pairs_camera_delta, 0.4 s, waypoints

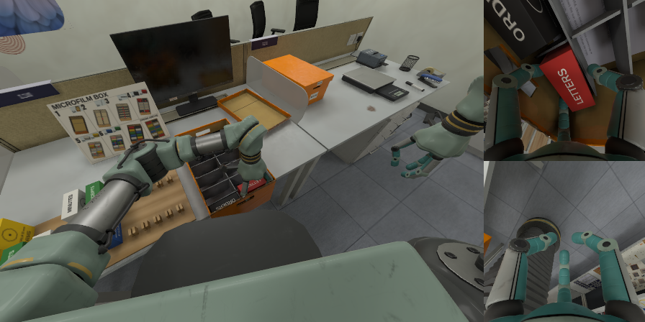R 488 19 483, -1 63 78, 64 60 -48, 28, tips 0 -22 147, 19 11 147, -19 11 147. L 41 100 587, 9 73 68, -51 -55 66, 70, tips 0 48 146, 38 -20 146, -33 -21 146. Base. Head -10 52. Camera 624, 0 -61 -79

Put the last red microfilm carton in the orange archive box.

R: position x=+0 y=+0 z=+0 thumb thumb_x=+0 thumb_y=+1 thumb_z=+0 index index_x=+0 index_y=+0 index_z=+0 middle middle_x=+0 middle_y=+0 middle_z=+0 | L: position x=+1 y=+0 z=-1 rotation rx=+0.1 ry=-0.3 rz=-0.1 grip=+1 thumb thumb_x=+0 thumb_y=-7 thumb_z=+0 index index_x=+1 index_y=-6 index_z=+1 middle middle_x=-5 middle_y=+0 middle_z=+0 | base forward=+0 left=+0 turn_left=+0.0
